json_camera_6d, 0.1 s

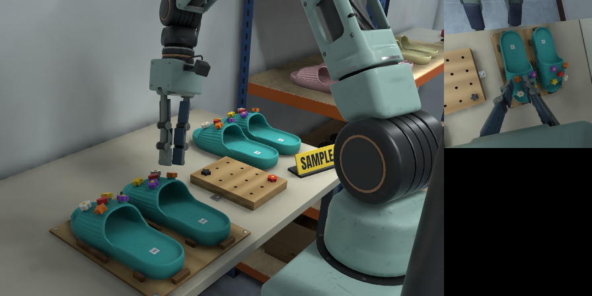R -99 13 965, -6 100 5, -58 0 -82, 27. Base. Camera 535, 5 -91 -42
{"arm": {"position": [-0.099, 0.013, 0.965], "rotation": [0.813, 0.080, -0.577, -0.579, 0.000, -0.815], "gripper": 0.027}, "base": [0.000, 0.000, 0.000]}

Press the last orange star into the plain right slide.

{"arm": {"position": [-0.096, -0.026, 0.950], "rotation": [0.813, 0.081, -0.577, -0.579, 0.000, -0.815], "gripper": 0.066}, "base": [0.000, 0.000, 0.000]}
